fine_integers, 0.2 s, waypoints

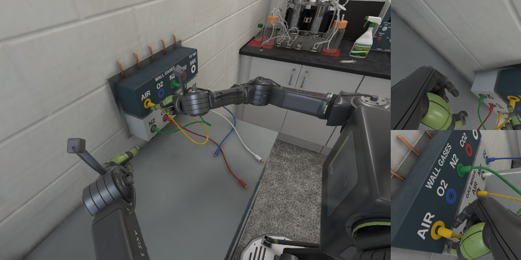R 676 -76 278, 89 25 -39, 13 -94 -30, 13, tips 15 27 125, 15 66 126, 6 43 74, -10 40 66, -22 39 60. L 611 148 284, 15 -95 -27, -75 -29 60, 17, tips 15 -24 124, 15 -69 125, 7 -43 74, -10 -40 66, -21 -39 59. Base. Camera 266 400 694, 35 -66 -66, -90 -44 -4
67550,-7563,27849,-23786,747,-14982,1254,1476,2715,12465,1491,6643,12554,648,4296,7374,-999,4049,6564,-2155,3865,5989,61062,14841,28354,17766,-6890,7337,1672,1532,-2442,12421,1508,-6923,12508,663,-4305,7379,-1015,-4031,6583,-2147,-3881,5927,0,0,0

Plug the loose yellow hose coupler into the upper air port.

67576,-7624,27856,-23782,744,-14984,665,1476,3315,12465,1491,6043,12554,641,4314,7393,-1003,4045,6480,-2128,3860,5997,61057,14846,28357,17766,-6890,7338,1670,1531,-2418,12401,1457,-6936,12502,658,-4322,7366,-1032,-4061,6530,-2118,-3883,5931,-3,0,-1
